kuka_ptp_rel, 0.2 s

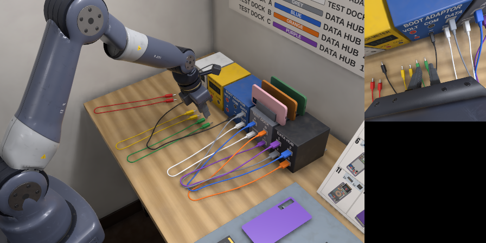R joints 4 48 79 -7 37 21, 622 -52 70, 27 -10 -96, -32 -95 0, 20. Torso joints 488. Camera -18 -600 771, 53 54 -66, 65 -75 -9

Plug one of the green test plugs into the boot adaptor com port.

PTP_REL {A1 -0.05, A2 2.17, A3 0.27, A4 -0.76, A5 -2.31, A6 1.34}
